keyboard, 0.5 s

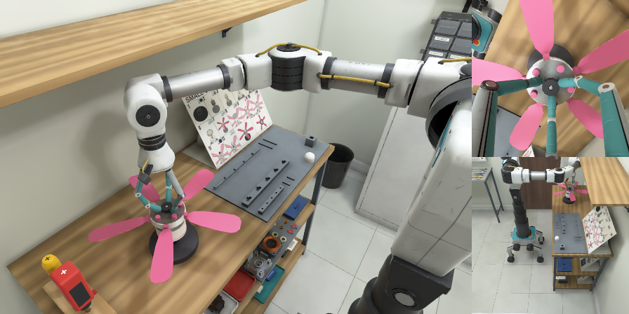R -184 579 532, 1 100 0, -83 1 56, 30, tips 0 -21 199, 16 13 198, -17 14 199. Base. Camera 1544, 0 61 79, 100 0 0

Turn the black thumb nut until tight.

> d61 r14 w51 e11 thumb 0 -2 0 index 3 1 0 middle -2 0 0
